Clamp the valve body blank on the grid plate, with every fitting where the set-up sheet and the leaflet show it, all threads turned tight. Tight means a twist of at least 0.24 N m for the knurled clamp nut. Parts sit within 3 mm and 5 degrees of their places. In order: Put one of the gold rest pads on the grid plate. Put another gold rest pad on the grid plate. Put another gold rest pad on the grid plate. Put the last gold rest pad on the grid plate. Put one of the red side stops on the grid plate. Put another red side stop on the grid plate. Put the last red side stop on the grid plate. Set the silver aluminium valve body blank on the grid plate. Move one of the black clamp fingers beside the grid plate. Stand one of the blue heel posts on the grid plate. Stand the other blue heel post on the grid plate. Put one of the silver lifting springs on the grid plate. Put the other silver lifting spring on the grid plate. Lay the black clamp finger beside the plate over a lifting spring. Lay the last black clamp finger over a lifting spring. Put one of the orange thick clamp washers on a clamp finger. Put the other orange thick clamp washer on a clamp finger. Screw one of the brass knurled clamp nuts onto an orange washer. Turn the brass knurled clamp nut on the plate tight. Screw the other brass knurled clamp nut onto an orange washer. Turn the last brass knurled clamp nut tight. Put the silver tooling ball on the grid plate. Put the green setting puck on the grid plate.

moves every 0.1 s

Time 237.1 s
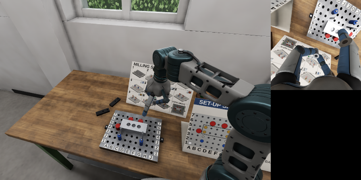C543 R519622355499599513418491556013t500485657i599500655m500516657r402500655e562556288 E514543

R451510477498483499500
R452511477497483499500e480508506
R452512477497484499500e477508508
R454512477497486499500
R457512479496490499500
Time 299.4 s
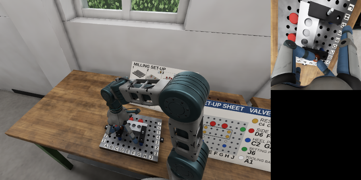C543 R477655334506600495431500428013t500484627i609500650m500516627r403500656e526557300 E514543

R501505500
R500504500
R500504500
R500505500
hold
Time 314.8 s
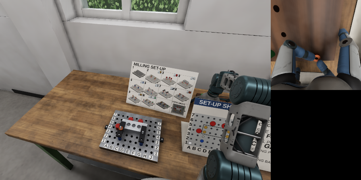C543 R610671376501600500413501450013t500484627i599500655m500517627r401500655e588570317 E514543

R501481498i499500501m500495496
R504474496502499501500
R506466493503498501500
R509458488505497502500
R510452485506496502500
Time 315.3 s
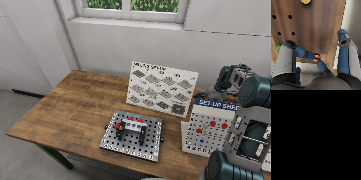C543 R612655373499600505415502448013t500484627i598500656m500517627r402500656e588564307 E514543

R510448484508494502500
R507448485508493502500
R502452487508493502500
R496457492507492501500
R485464499506491501500
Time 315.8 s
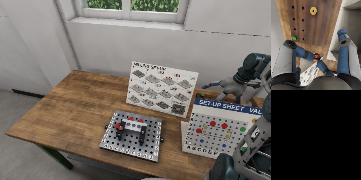C543 R614628367496598520422509438013t500484627i598500656m500516627r402500656e587557290 E514543

R475472506504491501500
R464481513502492500500
R454487518501492499500
R448494518499492499500
R446500516498494499500
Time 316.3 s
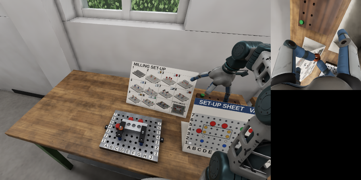C543 R594619373494597522432512428013t500484627i598500656m500516627r402500656e580556290 E514543

R446505513497496499500
R445508509496496499500
R445511504496497499500
R446512499495499499500
R447513494495501499500
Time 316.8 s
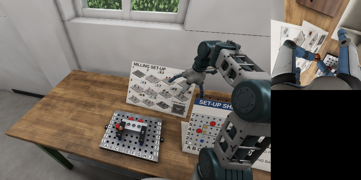C543 R565623377494599515436508423013t500484627i598500656m500516627r402500656e568555295 E514543

R447514489494502499500
R449515484494502500500
R451515480495503500500
R454515475496504499500
R455514470496506499500
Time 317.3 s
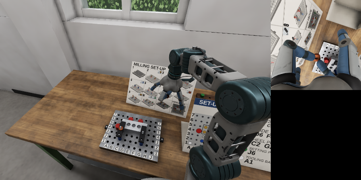C543 R538631367496600506432502426013t500484627i598500656m500516627r402500656e559555294 E514543

R458513466496507499500
R461512463496507499500
R465511460497507499500
R467511457498508499500
R470511457499508500500
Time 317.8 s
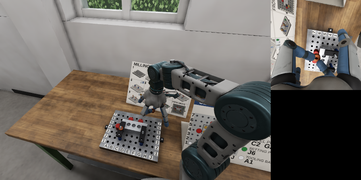C543 R517638347499600501422500437013t500484627i598500656m500516627r402500656e555554287 E514543

R474512458499508500500
R479513462499507499500t500503499m500494495r501500500
R483513468499506499500
R489515478499504500500
R494516487499502500500
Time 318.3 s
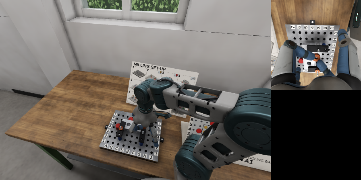C543 R507645328501600501415502447013t500484628i598500656m500516627r403500656e556554282 E514543

R497514494
R499511499
R501506500
hold
hold
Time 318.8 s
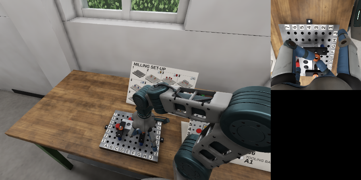C543 R506650327501600501415501447013t500484629i598500656m500516627r403500656e554554283 E514543

R500500500500501500500t500504496m500496496
hold
hold
hold
R500501501
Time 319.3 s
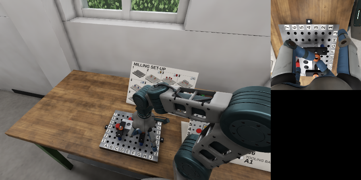C543 R506650327501600501414501448013t500484628i598500656m500516627r403500656e554554283 E514543

R499502502
R499503501
R500504500
R500505500
R500506500
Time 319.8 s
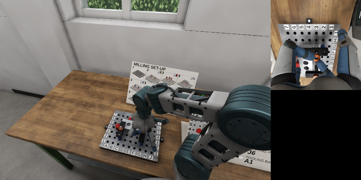C543 R506652327501600501415501448013t500484628i598500656m500516627r403500656e553554284 E514543

R500506500
R500505500
R500505500
R500505500
R500505500
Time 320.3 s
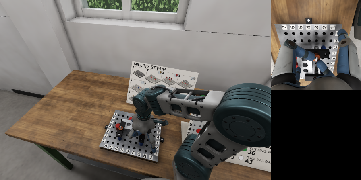C543 R506655327501600501415501448013t500484628i598500656m500516627r403500656e552554285 E514543

R500505500
R500505500
R500506500
R500499500
hold
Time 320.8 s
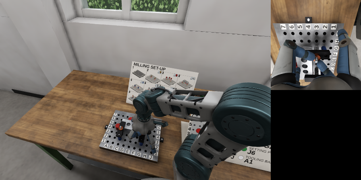C543 R506657327500600502415501448013t500484627i598500656m500517627r402500655e552554285 E514543

hold
hold
hold
hold
R500501500
R500502500
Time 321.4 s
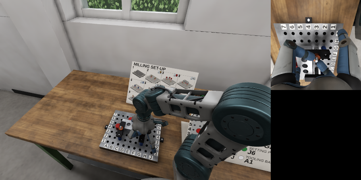C543 R506656327501600501415501448013t500484627i598500656m500517627r402500655e551554286 E514543

R500503500
R500504500
R500504500
hold
R500503500
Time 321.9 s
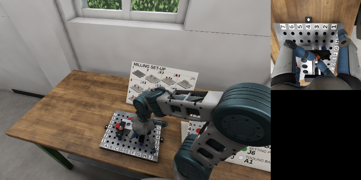C543 R506657328500600502415501448013t500484627i598500656m500517627r402500655e551554286 E514543

Rm500495497
hold
R500500500500500500500
hold
hold
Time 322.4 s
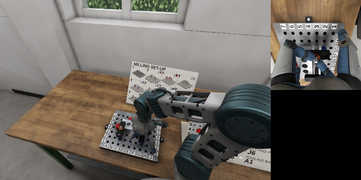C543 R506657327499600503414501448013t500485627i598500656m500517628r402500655e552554285 E514543

hold
Rt500502498m500497497
R500502500498500499500t500500499m500499499r501500500
Rt500498500m500502500r501500500
R500502500498500499500t500496500m500504500r501500500
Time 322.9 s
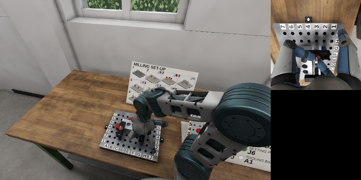C543 R506657327500600502414501448014t500484627i598500656m500517628r401500654e552554285 E514543

Rt500493500i503500498m500507500r499500500
Rt500494500i514500492r488500494
Ri518500489r482500490
Ri517500489r482500489
Ri513500490r483500487
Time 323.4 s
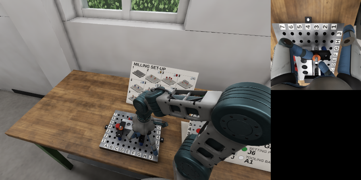C543 R506658327500600501414501448028t500477627i614500646m500524628r385500646e551554286 E514543

Ri509500492r491500492
R500498500i506500495e504500503
R500492500r499500499
R501484500
R502477500i501500499
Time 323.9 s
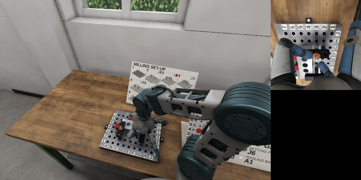C543 R506654327501600501414501448028t500477627i624500639m500524628r376500638e553554285 E514543

R504473501
R511476503
R517480505
R525482508
R530482509
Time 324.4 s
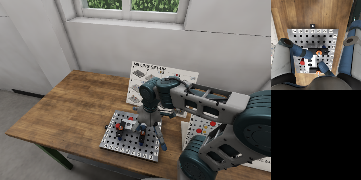C543 R513642329500600501414501448028t500477627i624500638m500524628r376500638e561554280 E514543

R529484509
R525487508
R520491506
R515496504
R511504503
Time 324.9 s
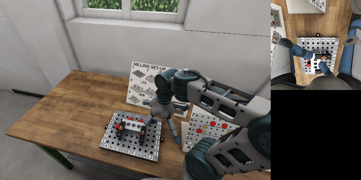C543 R526636333500600501414500448028t500477627i624500638m500524628r376500638e566555275 E514543

R507510502
R503511501
R501509501
hold
R500501500
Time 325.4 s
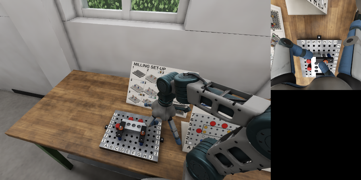C543 R528640334501600500414501448028t500477627i624500638m500524628r376500638e566554276 E514543

hold
hold
Rt500499502i499500500m500501501
Rt500490515i494500505m500510514r505500505
Rt500470528i484500512m500533529r516500512
Rt500448527i476500516m500557528r525500516
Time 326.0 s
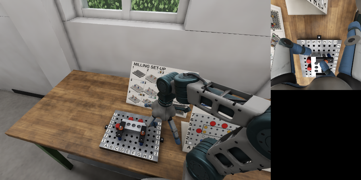C543 R528640334501600501414501448052t500464644i618500643m500535643r381500643e566555276 E514543

Rt500444513i476500514m500558515r525500514
Ri483500509m500539503
Rt500482498m500519498r508500504
hold
hold
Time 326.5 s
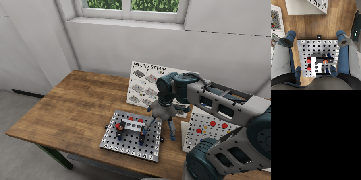C543 R528640334501600501414501448160t500407657i594500657m500593658r406500657e566555276 E514543

R501498505500497500500t500509500i491500500m500492499r510500500
R502495511501494499500t500512500i488500500m500488500r513500500
R504491518501492498500t500512500i489500500m500489500r512500500
R505488525501489498500t500511500i489500500m500489500r511500500
R508484534502486498500t500512500i489500500m500489500r511500500
